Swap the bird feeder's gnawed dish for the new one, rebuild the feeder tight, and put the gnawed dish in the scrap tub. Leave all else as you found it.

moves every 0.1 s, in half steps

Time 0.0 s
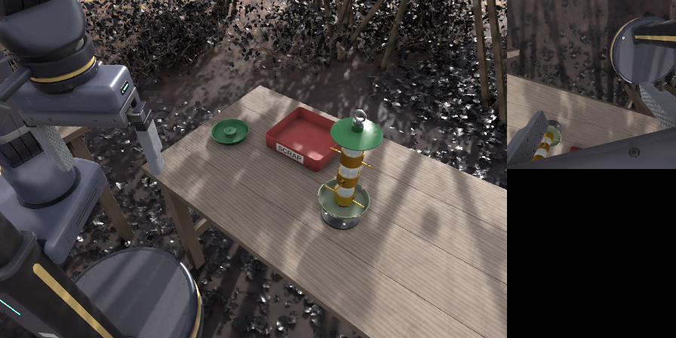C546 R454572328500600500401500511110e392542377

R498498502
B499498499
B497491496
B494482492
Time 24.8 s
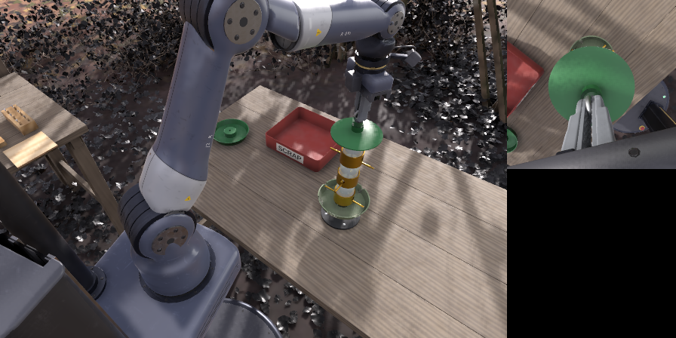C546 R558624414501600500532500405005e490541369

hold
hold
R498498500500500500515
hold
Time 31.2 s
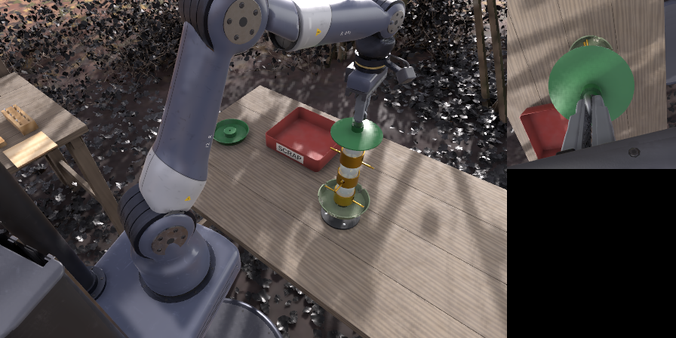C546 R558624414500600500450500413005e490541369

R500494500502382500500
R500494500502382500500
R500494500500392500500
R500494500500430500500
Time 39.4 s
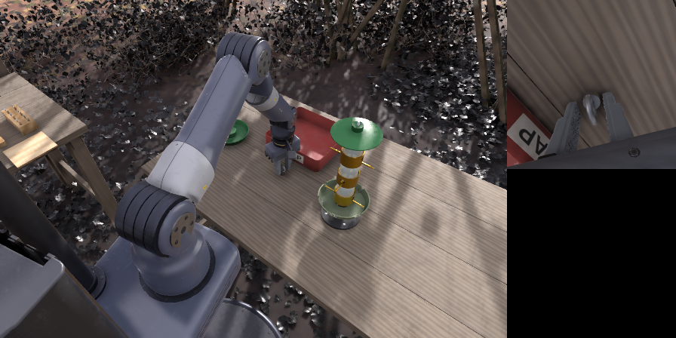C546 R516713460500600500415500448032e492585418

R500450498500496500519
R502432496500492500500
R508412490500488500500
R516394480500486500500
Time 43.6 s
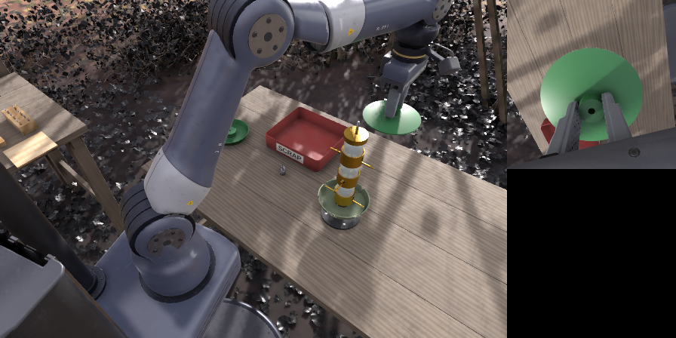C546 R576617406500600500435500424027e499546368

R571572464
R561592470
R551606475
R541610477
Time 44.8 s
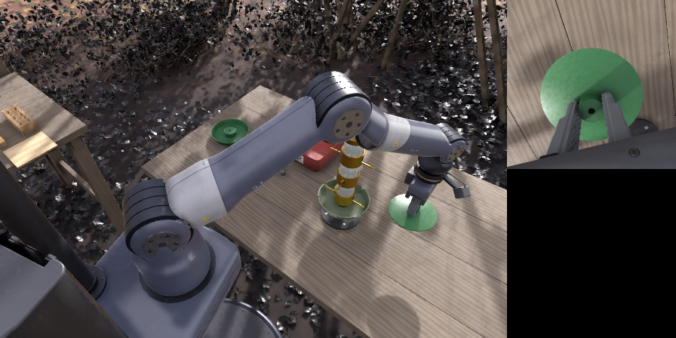C546 R600691394500600500435500424027e532584371

R502608496
R500596498
R498570498
R498546498
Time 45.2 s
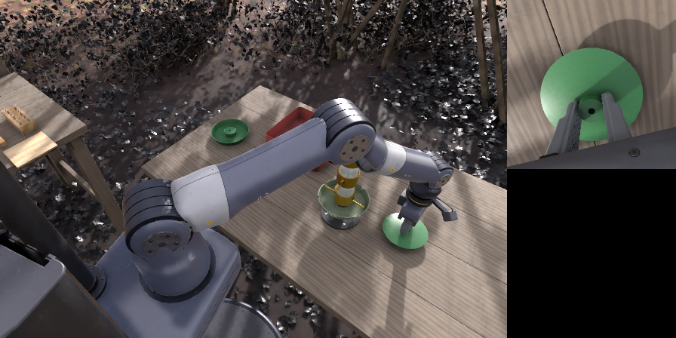C546 R600710394500600500435500424027e536599373

R498526500
R498516500
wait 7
R498500500
R498502500
R498504500
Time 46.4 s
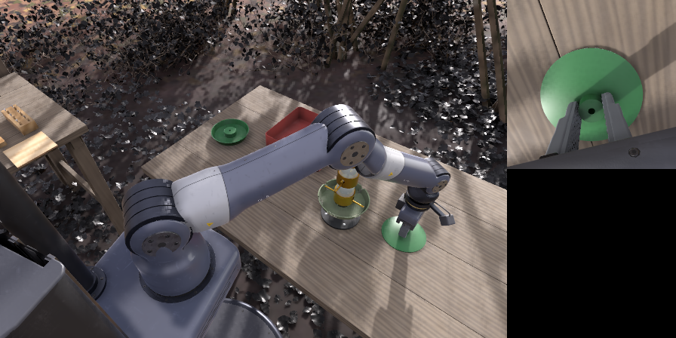C546 R600713394500600500435500424027e537602373

hold
hold
R498504500500500500510
hold
hold
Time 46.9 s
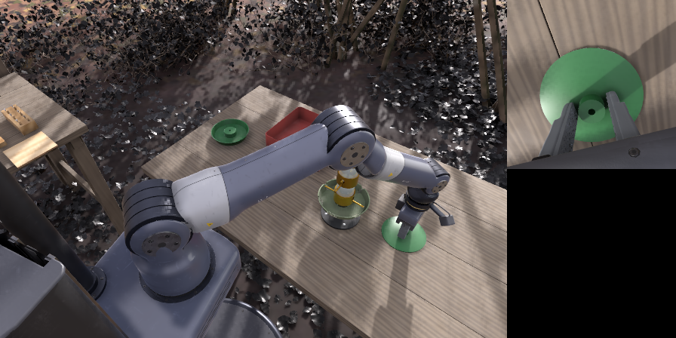C546 R600714394500600500435500424037e537603373

hold
R498490498500500500540
R498474500500500500540
R496448500500506500534
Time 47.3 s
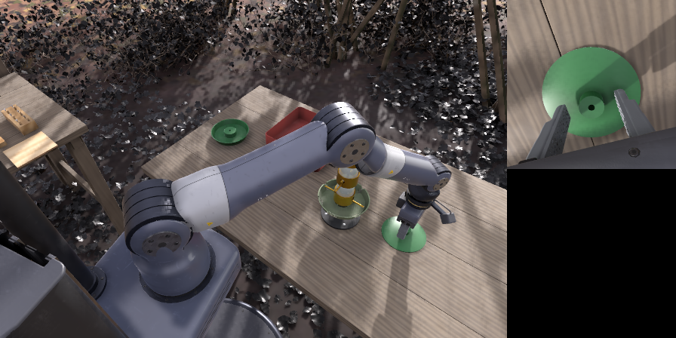C546 R600710394500600500434500425059e537601373

R492424502500516500500
R486400506500520500500
R478384511500514500500
R472372513500508500500
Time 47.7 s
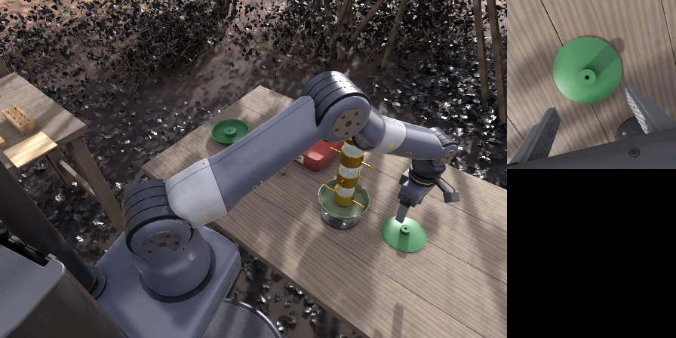C546 R597688396501600500426500433080e531584372

R468370513500506500500
R466370515500506500500
R464372515500504502500
R464376515500504502500
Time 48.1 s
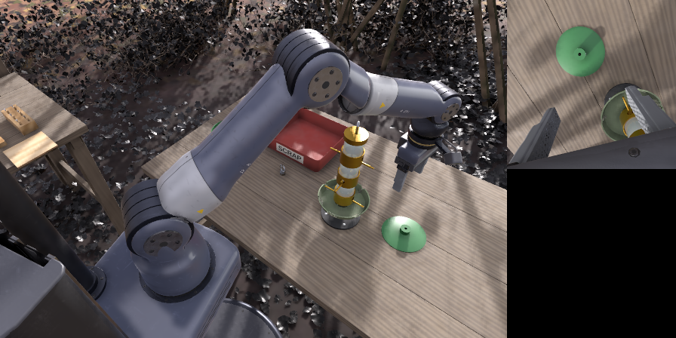C546 R590659399500600500423500436080e520566371

R462376517500506500500
R456378519500506500500
R453378523500506502500
R443386527500510502500
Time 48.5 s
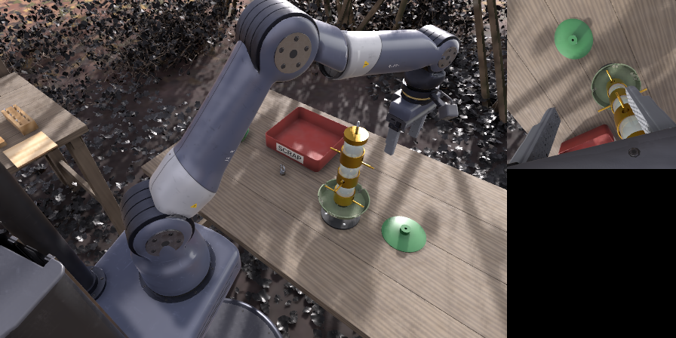C546 R580633404500600500420500440080e508552369

R433400532500514500500
R423430536500518500500
R417468538500522502500
R427504534500524502500
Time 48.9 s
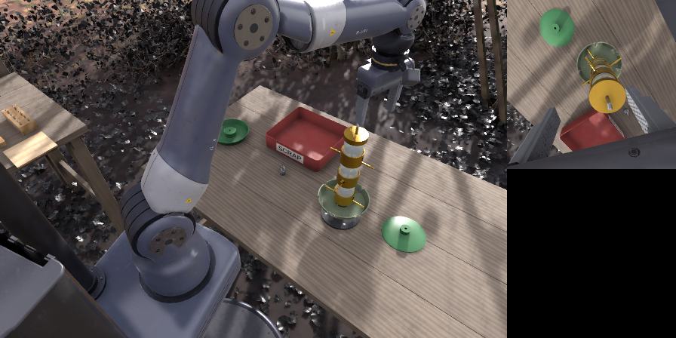C546 R563621412500600500412500453080e494543369

R449532523500520500500
R470552513500514500500
R488568504
R498566500
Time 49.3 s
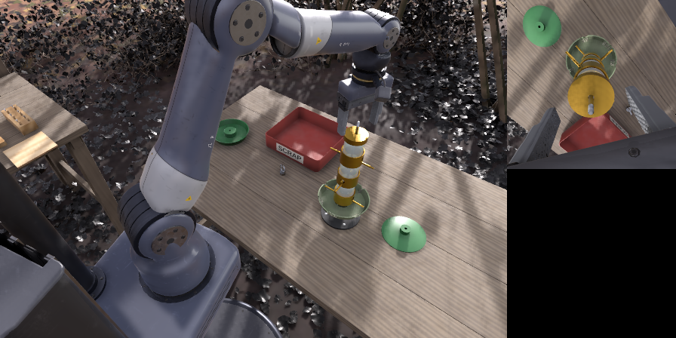C546 R558633414500600499408500460080e492542371

R500546500
R500526498500500500463
R498510498
hold
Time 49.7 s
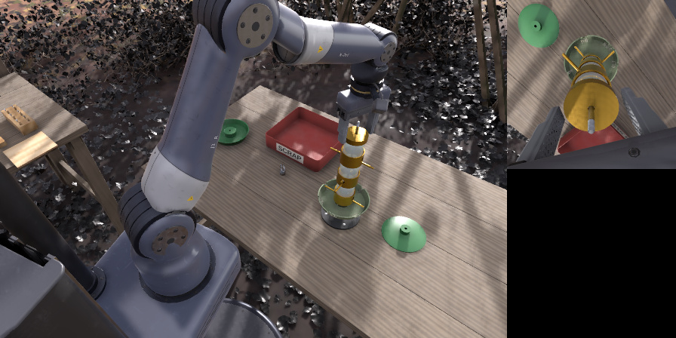C546 R558638414500600499408500460065e494544372

hold
hold
hold
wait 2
R500486498
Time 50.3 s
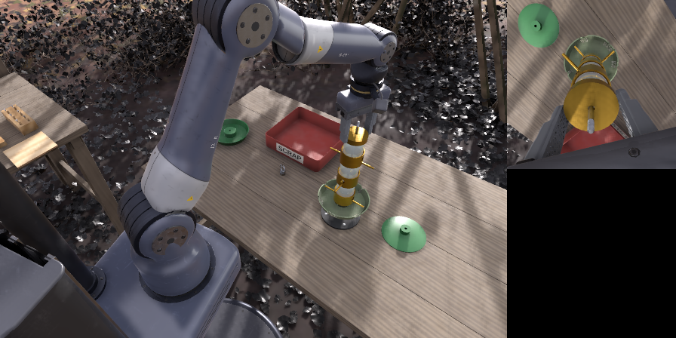C546 R558638414500600499408500460058e494544372

R500470498
R500446500
R498428500
R494430502
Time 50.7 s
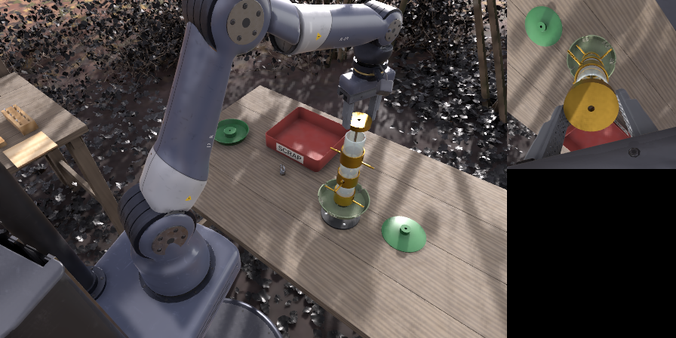C546 R558626415500600500408500460058e491542370

R488442506
R468456519
R447470533
R435500542
